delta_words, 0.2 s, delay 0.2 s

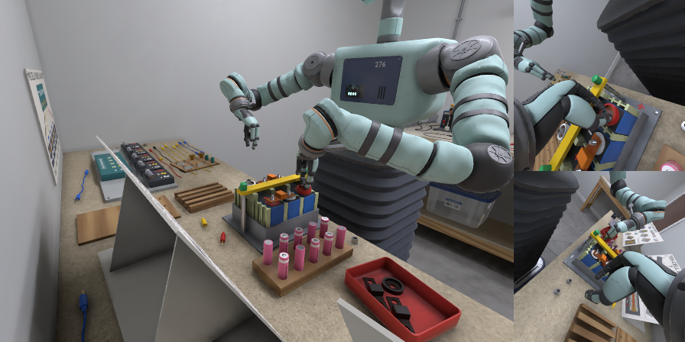R -16 204 816, 0 100 0, 52 0 -86, 15, tips 13 20 104, 12 58 105, 5 36 62. L 129 255 614, 0 100 0, 22 0 -98, 3, tips 15 -29 104, 14 -52 105, 5 -38 53. Base. Camera 378, 1 34 94, 100 -2 0

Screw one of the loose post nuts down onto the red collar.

R right 20 down 92 near 1 ccw 4 close 1t500500500i500500500m500500501 L up 1 tipaway 0 open 6t501504501i500497500m500500500 B500500500
